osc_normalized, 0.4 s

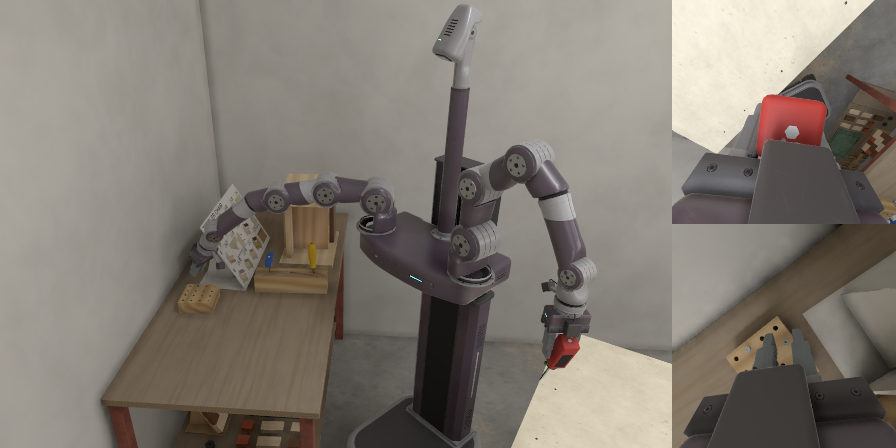R 473 -698 875, 17 -47 -87, -94 -33 0, 22. L 90 479 1049, 0 0 -100, 77 -64 0, 46. Base. Camera 1151 901 1908, -57 -68 -45, -76 65 0

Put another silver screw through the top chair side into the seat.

[0.012, -0.004, -0.080, 0.000, 0.000, 0.000, 0.53, 0.000, 0.000, 0.000, 0.000, 0.000, 0.000, 0.24, 0.000, 0.000, 0.000]
